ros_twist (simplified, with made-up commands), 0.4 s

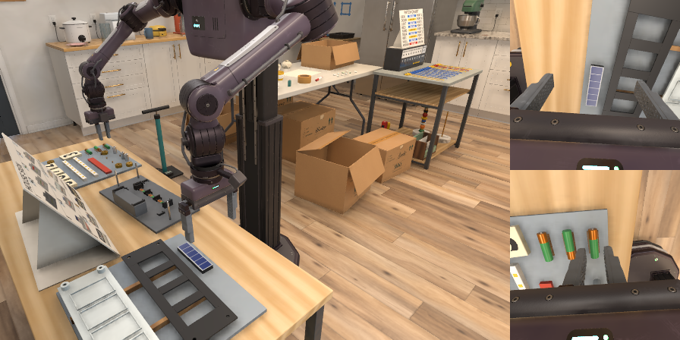R 274 -569 64, 0 0 -100, -100 6 0, 23. L 499 378 157, 0 0 -100, 100 -7 0, 110. Base. Camera 913 873 618, -67 -59 -46, -66 76 -1

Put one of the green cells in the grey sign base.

right_twist: {linear: {x: 0.005, y: 0.002, z: -0.073}, angular: {x: 0.01, y: -0.01, z: -0.03}}
right_gripper: {position: 0.023}
left_twist: {linear: {x: 0.000, y: 0.000, z: 0.000}, angular: {x: 0.00, y: 0.00, z: 0.00}}
left_gripper: {position: 0.110}
cmd_vel: {linear: {x: 0.000, y: 0.000}, angular: {z: 0.000}}
